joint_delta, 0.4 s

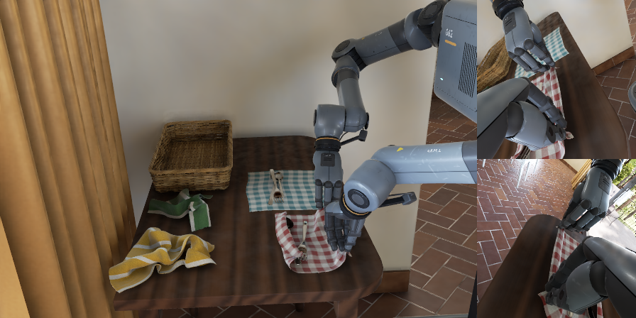R joints 47 53 -80 123 50 -41 7, 407 14 51, 0 0 -100, 21 98 0, 0, tips 15 36 125, 24 48 124, 6 49 125, -13 48 121. L joints 28 81 -59 128 87 -36 -37, 410 183 52, 0 0 -100, -21 98 0, 0, tips 17 -43 124, 24 -56 125, 6 -47 125, -13 -47 121. Torso joints 660. Base. Camera 646 1064 648, -1 -92 -40, -100 3 -4

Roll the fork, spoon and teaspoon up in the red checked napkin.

R522506509495538496485501t504525491i499489495m500493496r499501500 L516498513488526481491500t503480492i499512496m500506497r499499500 B500500500
